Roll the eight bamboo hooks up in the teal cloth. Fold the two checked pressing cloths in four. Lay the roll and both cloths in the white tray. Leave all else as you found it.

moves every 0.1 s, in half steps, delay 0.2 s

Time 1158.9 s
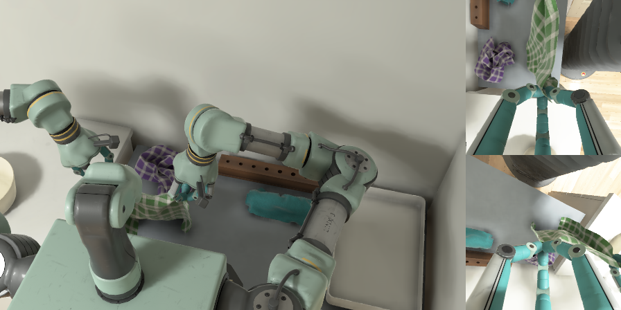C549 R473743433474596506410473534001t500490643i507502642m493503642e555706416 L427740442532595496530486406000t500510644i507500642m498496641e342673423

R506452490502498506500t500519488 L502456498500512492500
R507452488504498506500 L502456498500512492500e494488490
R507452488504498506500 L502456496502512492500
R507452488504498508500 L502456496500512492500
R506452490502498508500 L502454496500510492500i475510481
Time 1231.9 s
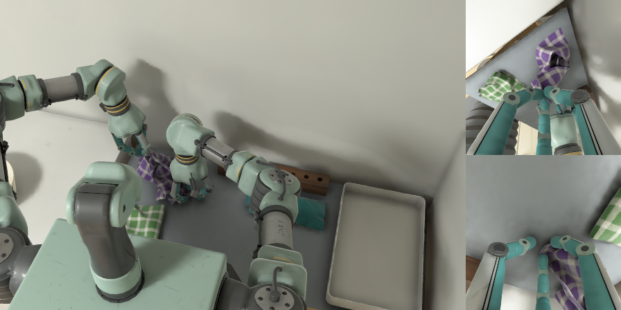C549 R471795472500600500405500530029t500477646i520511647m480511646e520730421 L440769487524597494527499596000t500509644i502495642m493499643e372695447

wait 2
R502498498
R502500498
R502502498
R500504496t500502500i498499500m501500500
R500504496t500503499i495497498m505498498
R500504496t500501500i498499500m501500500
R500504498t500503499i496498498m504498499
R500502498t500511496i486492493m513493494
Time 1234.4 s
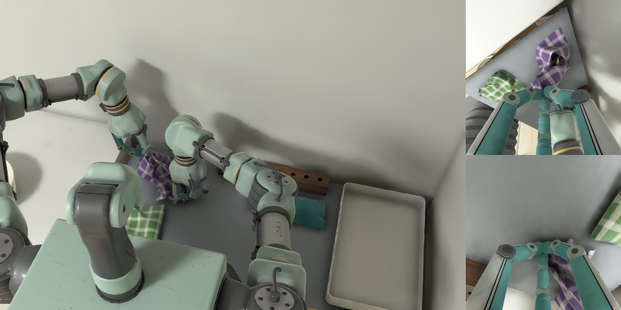C549 R470796472501600500405501530000t500493642i505502642m494502642e518730421 L440769486524597494527499596000t500509644i502495642m493499643e372695447

R500502496i478488482m522488482
Ri477488481m523488481
R500502496t500517490
R500502498
R498502498i477487481
Rm523487481
Rt500517489i476487480
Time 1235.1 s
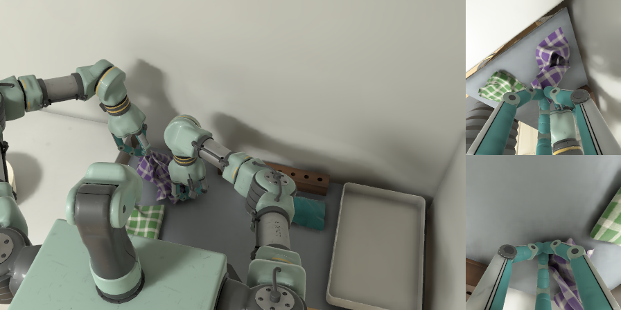C549 R470796473501600500405501530000t500493642i505502642m495503642e518730421 L440768486524597494527499596000t500509644i502495642m493499643e372695447

R500500496
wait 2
R502494496
R504488496
R504480496
R504474496
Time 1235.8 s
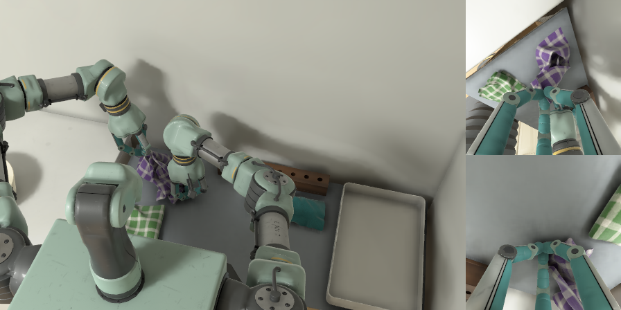C549 R470796473501600500405501530000t500493643i505502642m495502642e518730421 L440769487524597494527499596000t500509644i502495642m493499643e372695447

R506472496500494502500
R506470494500488502500
R506474494500488502500t500497504i502502504m498502504
R504482494500492500500
Rt500499503i500501503m500501503
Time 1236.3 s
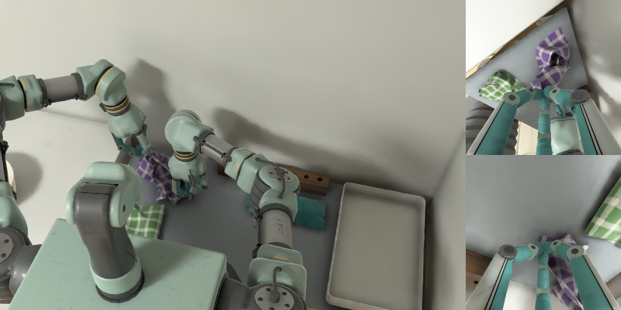C549 R470791472500600500403500526000t500492644i506503644m494503644e520728422 L440768487524597494527499596000t500509644i502495642m493499643e372695447

Rt500503501i497499501m503499501
Rt500505500i496498500m504498500
Ri497498499m503498499
R504494494500506500500t500502499i498499498m502499498
R506490492500516500500
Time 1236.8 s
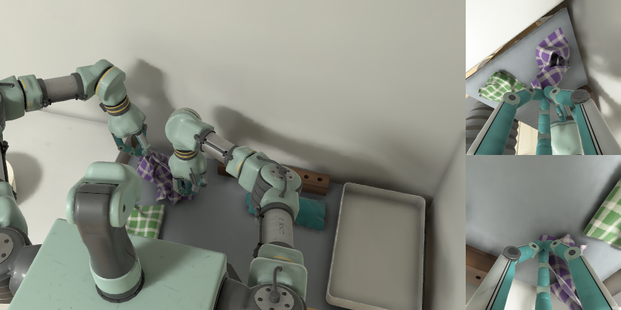C549 R471790472500600500403500524000t500492648i507504648m493504648e521727422 L440769487524597494527499596000t500509644i502495642m493499643e372695447

R510488490500524500500t500494499i505503499m495503499
R510486490500528500500t500497499i501501499m499500499
R510488490500530500500t500492500i507504500m493504500
R508488492500530500500t500498500i502501500m498501500
R508490492500530500500t500492500i508505500m492505500
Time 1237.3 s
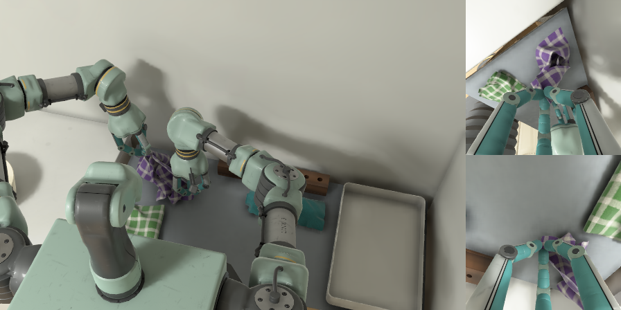C549 R472789471500600500408500538008t500488647i510506646m490506646e523726422 L440769487524597494527499596000t500509644i502495642m493499643e372695447

R506490492500530500500t500498500i502501500m498501500
R506492492500530500500t500492500i508504500m492504500
R506492492500530500500t500499500i502501500m498501500
R504494492502530500500t500492500i508504500m492504500
R504494494502530500500
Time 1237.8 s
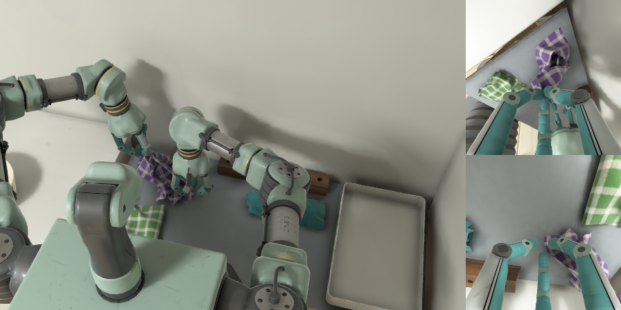C549 R473787470500600500418500557025t500480647i517510646m483510646e525725422 L440769487524597494527499596000t500509644i502495642m493499643e372695447

R502496494500524500500
hold
hold
hold
hold
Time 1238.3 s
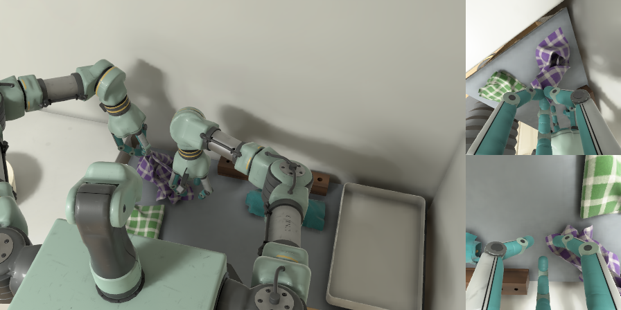C549 R474787470500600500428500569037t500474647i523513646m477513646e526724422 L440769487524597494527499596000t500509644i502495642m493499643e372695447

L506502502
L510510508500502498500
L511516513
L511518513
L513518513500502498500
L513516515
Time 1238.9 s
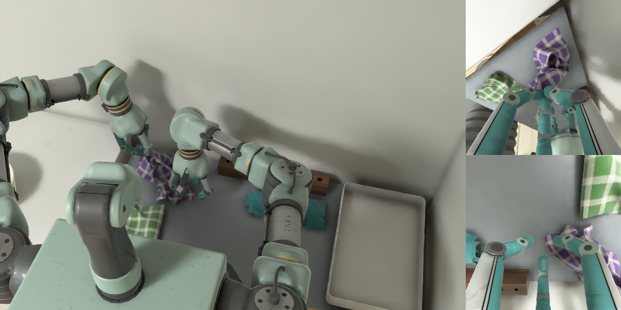C549 R474787470500600500427500569037t500474647i523513646m477513646e526724422 L442771489525597494528499596000t500509644i502495642m493499643e374697448

L511516515502502498500
L511518515
L511518513500502498500
L513518515500502498500
L513516513500502498500
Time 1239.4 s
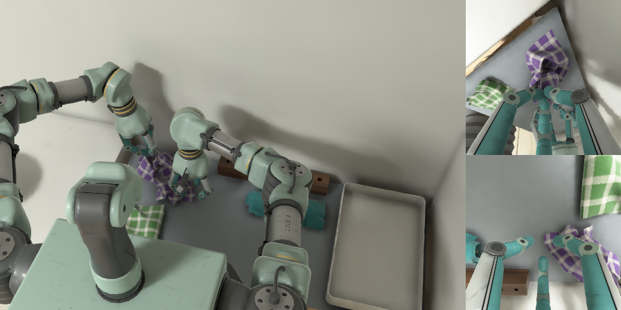C549 R474787469500600500427500569037t500474647i523513646m477513646e526724422 L444776492526596494529499596000t500509644i502495642m493499643e378700449

L513516513
L508510508
hold
hold
hold
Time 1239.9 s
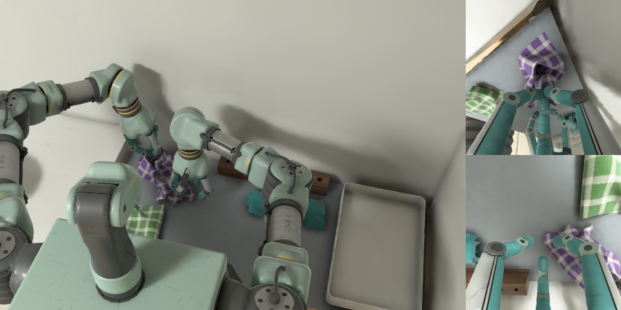C549 R474787470500600500427500569037t500474647i523513646m477513646e526724422 L446778495526596493530498595000t500509644i502495642m493499643e382702450

R500502502502490500500m501500500
R498508506502480500500t500501500i499500500
R496512508500472500500t500505498i495497498m505498498
R496514508500468500500t500502500i498499500m501499500
R496512506500466500500t500503499i496498499m504498499
R498512504500468500500t500498501i502501501m498501501
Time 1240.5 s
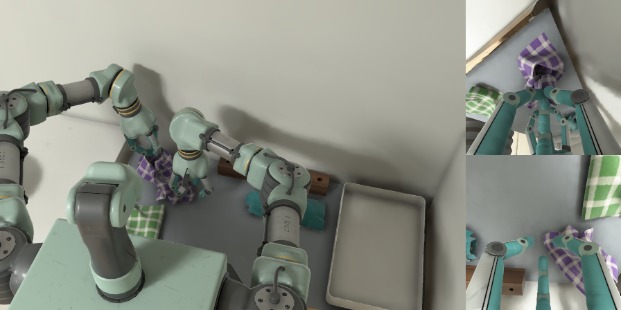C549 R473789471500600500419500559031t500477646i520512646m480512646e524725422 L446779495527596493530498595000t500509644i502495642m493499643e382702450

R498512502500478500500t500499501i501501501m499501501
R498512500500486500500
R498512498
R500510498
R500510498502498500500
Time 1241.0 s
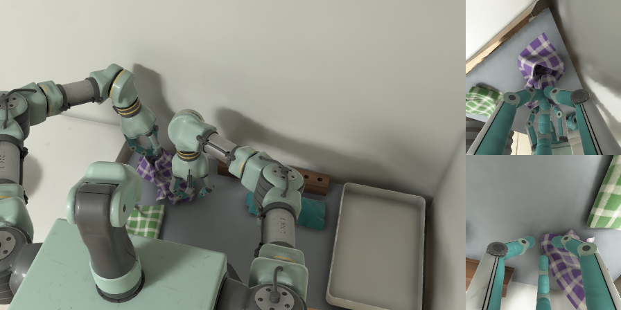C549 R472792472500600500411501546034t500476647i521512647m479513647e521728422 L446779495526596493530498595000t500509644i502495642m493499643e382702450

R500508498
R500506498
hold
hold
hold
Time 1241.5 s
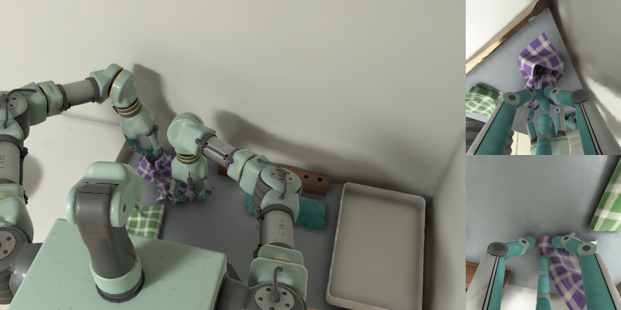C549 R472794472500600500411500545034t500476647i521513647m478513647e521729421 L446778495527596493530498595000t500509644i502495642m493499643e382702450

hold
R502500496
R502502496
R502504496
R502504498
R502506498
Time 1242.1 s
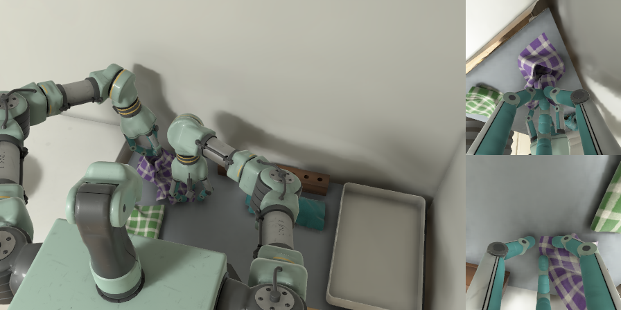C549 R472795472500600500411500545034t500476647i521512647m478513647e521729421 L446778495527596493530498595000t500509644i502495642m493499643e382702450

hold
R502504496
Rt500501499 L502498498
Rt500505498i496498498m505497498
R500504498t500509497i490495496m510495496
Rt500515494i482490491m518490491
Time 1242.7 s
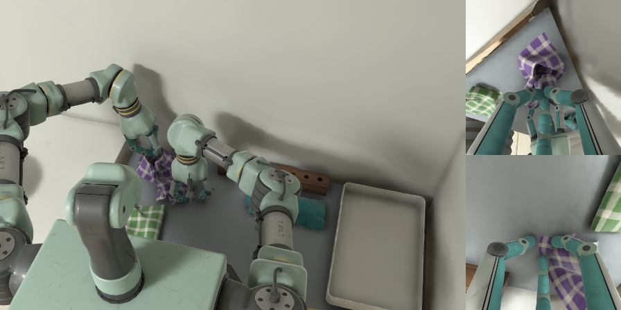C549 R472795472500600500411500545032t500476647i521512646m479512646e520730421 L446778495527596493530498595000t500509644i502495642m493499643e382702450

Rt500521489i475485484m525486484
Rt500516492i481489488m519489488
R500498496t500489506i511507508m489507508
R500500496t500489506m489507508
R500504498t500491505i509506506m491506506
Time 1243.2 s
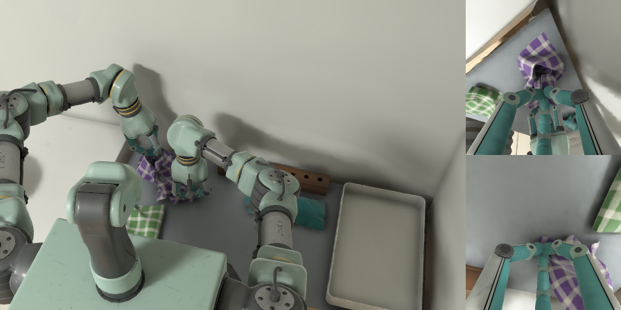C549 R472796473500600500411500545000t500492641i506502639m494502639e520730421 L446779495527596493530498595000t500509644i502495642m493499643e382702450

R500506498t500498502i500501501m500501501
Rt500504500i494497498m506497498
R500506498t500509497i488494494m512493494
R498504498t500514493i481490488m519489488
Rt500515492i480489485m520489485
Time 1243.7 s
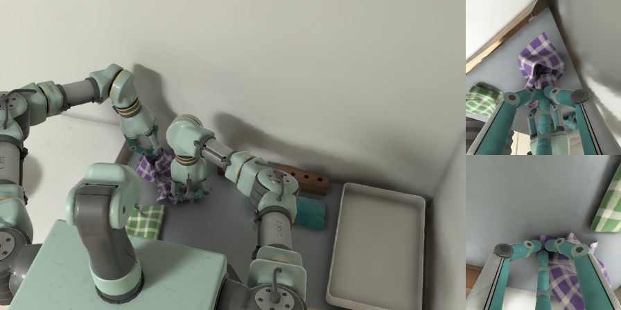C549 R471796473501600500411500545000t500492643i507504642m493504643e519730421 L446778495526596494530498595000t500509644i502495642m493499643e382703450

R496502498t500515491i480488484m520489484
Rt500516491i478488483m522488483
Rt500516490i478487482m522488482
R498502498
Rm522487482
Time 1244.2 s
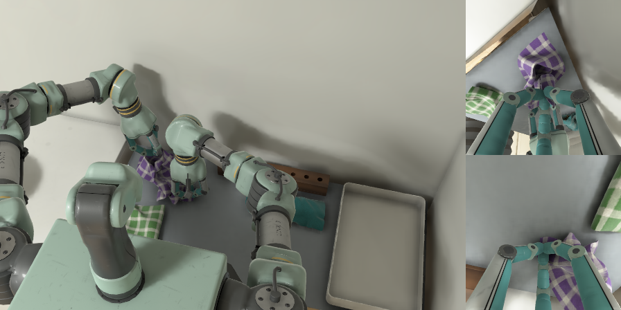C549 R471796473501600500411500545000t500494642i505503642m495503642e518730421 L446778495527596493530498595000t500509644i502495642m493499643e382702450

R498504498
hold
hold
R500502496
hold
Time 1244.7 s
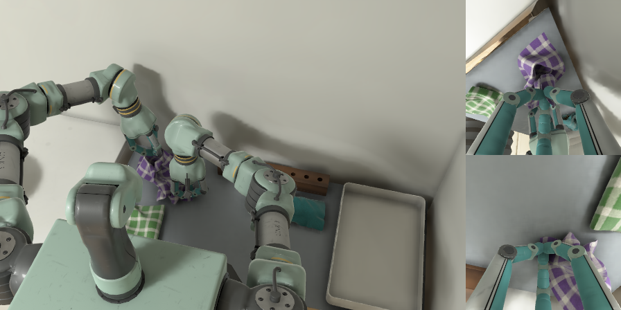C549 R470796473501600500411500545000t500494642i505503642m495503642e518730421 L446778495526596493530498595000t500509644i502495642m493499643e382702450

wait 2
R500498496
R500492496
R500488496
R502482496
R504480496t500517489
R504478496
R504482496t500496505i503502505m498502505
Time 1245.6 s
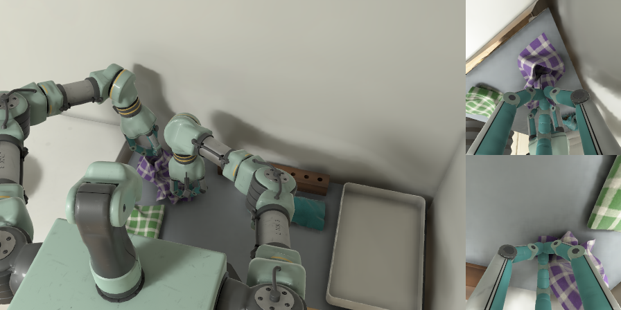C549 R470794473500600500411500545000t500493642i505503642m495503642e518729422 L446779495527596493530498595000t500509644i502495642m493499643e382702450

hold
Rt500499503i501501503m499501503
Rt500504501i497498501m504498501
R502496496t500499500i501501500m498501500
R504490496500498500500
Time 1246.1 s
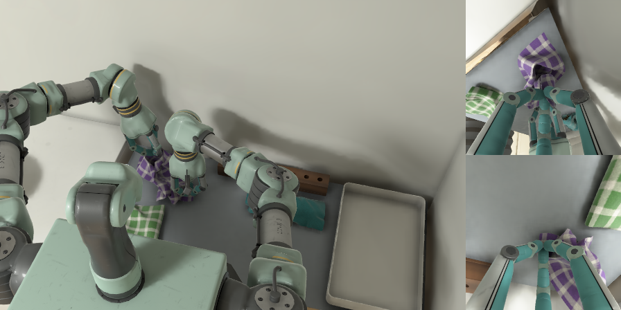C549 R471793473500600500411500545001t500492648i507504647m493504648e519728422 L446779495527596493530498595000t500509644i502495642m493499643e382702450

R506484496500496500500t500496499i503502499m496502499
R508480496500494500500t500496500i504502500m496502500
R510480494500494500500t500496500i504503500m496503500
R510480494500494502500t500495500i505503500m495503500
R510482494500492502500t500496500i504503500
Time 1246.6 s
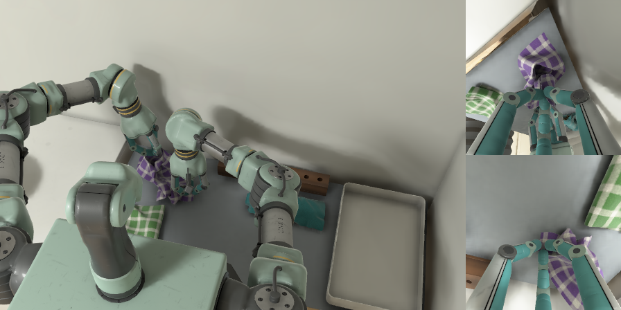C549 R472790473500600500409500542012t500486647i512507646m488507647e521727422 L446779495527596493530498595000t500509644i502495642m493499643e382702450

R510484496500490502500t500493500i506503500m494503500
R510486496500486500500t500495500
R510488498500484500500t500492500i507504500m493504500
R510490498500482500500
hold
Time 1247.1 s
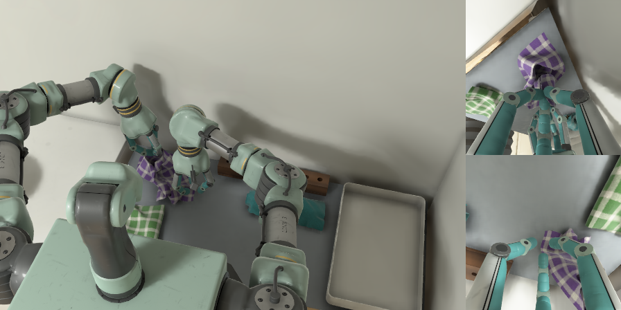C549 R473788473500600500406500535028t500478647i518511646m481511647e523725422 L446779495527596493530498595000t500509644i502495642m493499643e382702450

R504494496
hold
hold
hold
R502496500500486500500
R502496502500472500500
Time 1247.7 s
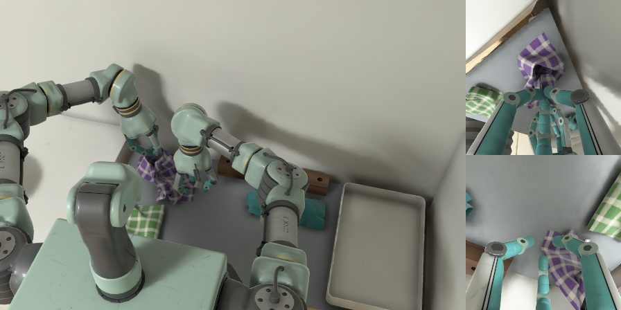C549 R474787473500600500405500530036t500474647i522513646m478513647e524725422 L446779495527596493530498595000t500509644i502495642m493499643e382702450

R502498504500460500500
R502498504500456500500
R504498504500456500500
R504496504502456500500
R504496504502456500500
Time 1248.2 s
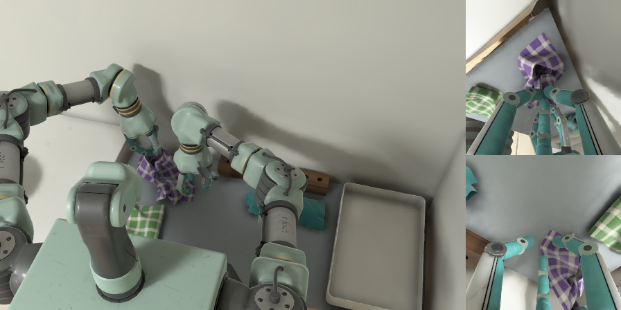C549 R474787474500600499400500506036t500474647i522513646m478513647e522726422 L446779495527596493530498595000t500509644i502495642m493499643e382702450

R504496502502458500500
R502498500500470500500
hold
hold
R502496498
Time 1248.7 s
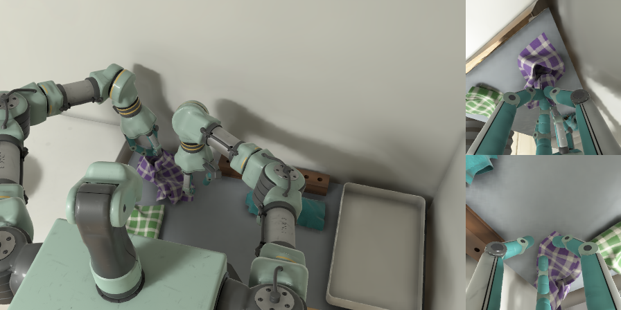C549 R474787475500600500402500480036t500474647i522513646m478513647e522726422 L446779495527596493530498595000t500509644i502495642m493499643e382702450

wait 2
R500500498500504500500t500499500i501501500m499501500
R498506500500506500500t500498500i502501500m498501500
R496512502500508500500m498501500
R496512502500510500500t500498500i502501500m498501500
R496512502502510500500
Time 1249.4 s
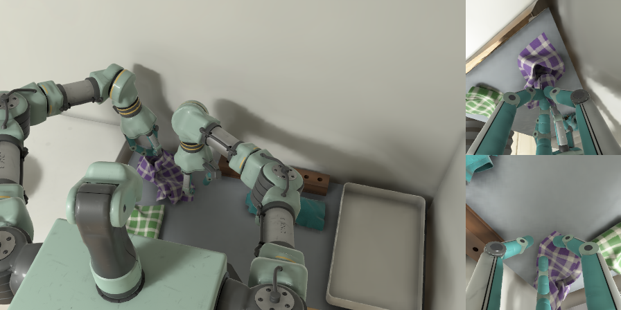C549 R474789476500600500401500483040t500472647i524514646m476514647e520727422 L446779495527596493530498595000t500509644i502495642m493499643e382702450

R496512500502510500500
R498512500500508500500
R498512498
R500512498500504500500
R500512498
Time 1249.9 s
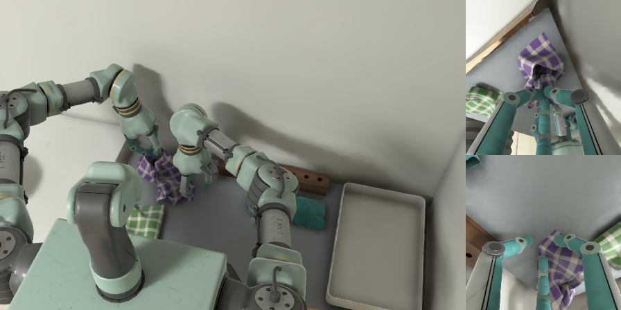C549 R473792477500600500401500489042t500471647i525514646m475514647e518728422 L446779495526596493530498595000t500509644i502495642m493499643e382702450

R500512498
R500510496
hold
hold
hold
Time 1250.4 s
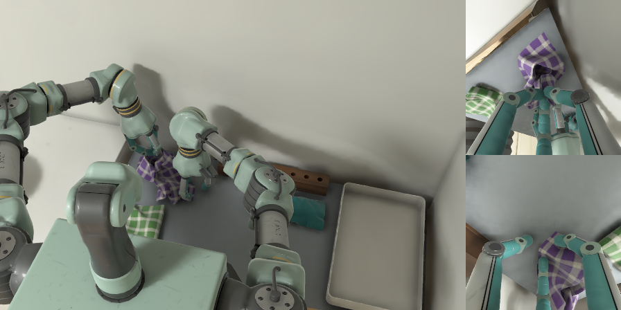C549 R473794477500600500400500490042t500471647i525514646m475514647e517729421 L446779495527596493530498595000t500509644i502495642m493499643e382702450

hold
R500498498
R500500498
R500504496
R502504496
R502506496
R502506496500502500500
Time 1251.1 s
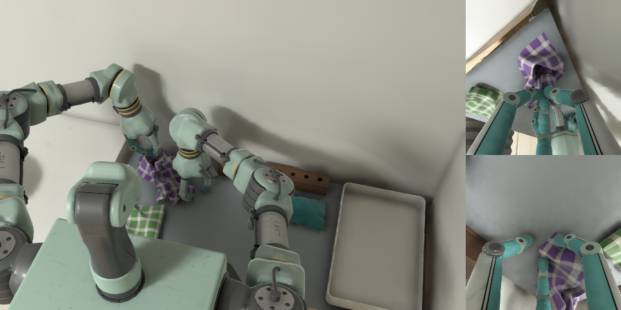C549 R473795477500600500401500490042t500471647i525514646m475514646e517730421 L446778495527596493530498595000t500509644i502495642m493499643e382702450

hold
hold
R502504496t500503499i498499500m502499500
Rt500508497i492496497m508495497
R500502494t500514495i484491493m516491493
R500502494t500520491i475486486m525486486
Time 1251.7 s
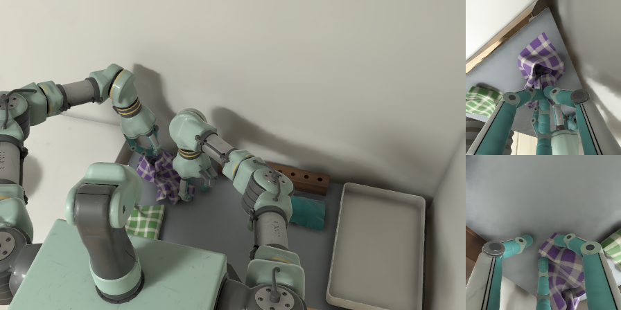C549 R473795477500600500400500491039t500473646i524514646m476514646e516730421 L446778495527596493530498595000t500509644i502495642m493499643e382702450

R498498494t500496502i504502503m496502503
R500498496t500490505m488507507
R500502496t500492505i508506506m492505506
R500504496t500502500i497499499m503498499
Rt500511496i487493494m513493494
